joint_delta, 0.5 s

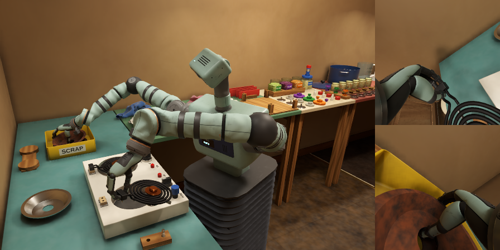R joints 45 110 -66 86 50 -39 107, 465 -734 39, 20 -28 -94, 54 -77 34, 56, tips 12 1 105, 20 73 105, 6 65 105. L joints 125 51 -91 83 109 -83 86, 637 84 213, -1 0 -100, -100 0 1, 13, tips 12 -30 104, 21 -55 105, 4 -55 106. Torso joints 167. Base. Camera 981 645 663, -68 -63 -37, -69 73 1

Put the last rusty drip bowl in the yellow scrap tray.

R497498499502492499511506t500497500i500503500m500503500 L501498500496506497497487t503473486i499507498m501511497 B500500500
